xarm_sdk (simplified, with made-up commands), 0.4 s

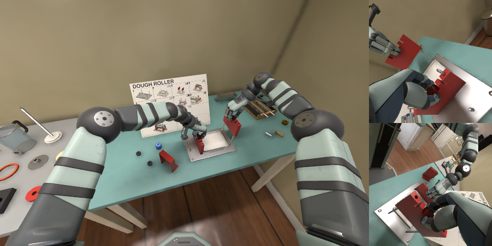R 604 -243 1029, 3 -2 -100, -25 97 -3, 8, tips 13 28 105, 20 49 105, 6 49 105, -8 36 47. L 565 -84 935, 2 1 -100, -23 97 0, 8, tips 13 -28 104, 19 -49 105, 4 -49 105, -8 -36 47. Base. Camera 138 -4 1480, 70 -1 -72, -2 -100 0
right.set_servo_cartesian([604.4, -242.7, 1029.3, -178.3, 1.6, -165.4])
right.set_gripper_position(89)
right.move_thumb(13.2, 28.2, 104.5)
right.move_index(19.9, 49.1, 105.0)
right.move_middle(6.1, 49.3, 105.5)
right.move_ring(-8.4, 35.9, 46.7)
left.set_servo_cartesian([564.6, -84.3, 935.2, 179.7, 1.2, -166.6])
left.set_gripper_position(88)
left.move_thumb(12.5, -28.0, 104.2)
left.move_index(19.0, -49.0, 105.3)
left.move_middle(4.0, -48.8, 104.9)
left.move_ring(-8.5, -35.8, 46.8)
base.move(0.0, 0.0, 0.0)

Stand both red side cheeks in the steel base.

right.set_servo_cartesian([605.7, -242.4, 1021.7, -178.3, 1.6, -165.4])
right.set_gripper_position(0)
right.move_thumb(16.0, 51.4, 95.2)
right.move_index(17.8, 37.9, 100.9)
right.move_middle(4.2, 37.8, 99.6)
right.move_ring(-8.4, 35.5, 47.0)
left.set_servo_cartesian([564.8, -84.1, 935.2, 179.8, 1.2, -166.6])
left.set_gripper_position(0)
left.move_thumb(12.5, -50.0, 95.2)
left.move_index(17.2, -36.0, 100.1)
left.move_middle(5.0, -37.9, 99.9)
left.move_ring(-8.4, -35.3, 47.1)
base.move(0.0, 0.1, 0.0)
